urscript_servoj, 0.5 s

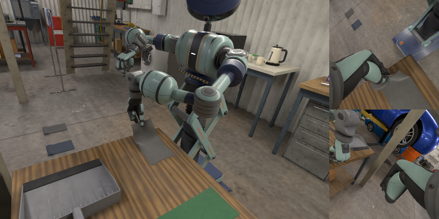R joints 89 64 -80 143 -127 76 -112, 451 -172 1058, 17 5 -98, 95 25 18, 0, tips 21 44 80, 18 48 125, 6 44 74, -10 40 66. L joints 73 27 -80 98 74 -95 -20, 489 110 906, 1 61 -79, -1 79 61, 0, tips 14 -37 126, 24 -49 125, 7 -51 127, -10 -43 55. Torso joints 409. Camera 849 758 1379, -53 -71 -46, -82 56 9
servoj([1.5555, 1.1129, -1.4044, 2.4986, -2.2204, 1.3201, -1.9493]) # right
rq_move(255) # right
set_thumb([0.021, 0.044, 0.080]) # right
set_index([0.018, 0.048, 0.125]) # right
set_middle([0.006, 0.044, 0.074]) # right
set_ring([-0.010, 0.040, 0.066]) # right
servoj([1.2821, 0.4715, -1.3895, 1.7185, 1.2959, -1.6559, -0.3547]) # left
rq_move(255) # left
set_thumb([0.014, -0.037, 0.126]) # left
set_index([0.024, -0.049, 0.125]) # left
set_middle([0.007, -0.051, 0.127]) # left
set_ring([-0.010, -0.043, 0.055]) # left
set_torso([0.409])

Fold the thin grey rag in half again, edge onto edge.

servoj([1.5546, 1.1155, -1.4045, 2.4979, -2.2203, 1.3173, -1.9512]) # right
set_middle([0.007, 0.044, 0.075]) # right
servoj([1.2011, 0.7248, -1.1955, 1.8299, 1.4826, -1.4795, -0.5285]) # left
set_thumb([0.016, -0.057, 0.119]) # left
set_index([0.021, -0.041, 0.122]) # left
set_middle([0.006, -0.042, 0.122]) # left
